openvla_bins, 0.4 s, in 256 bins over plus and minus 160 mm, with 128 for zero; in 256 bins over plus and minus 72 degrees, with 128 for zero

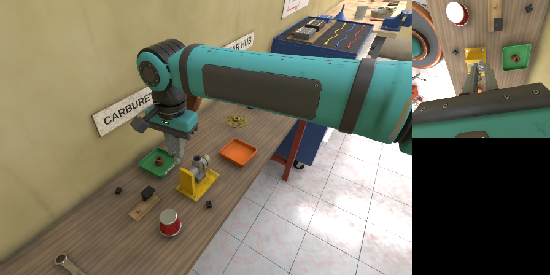R -77 35 580, 0 77 64, -90 -28 34, 14. Camera 563, -1 -77 -64

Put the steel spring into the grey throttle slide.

153 122 144 128 128 128 22
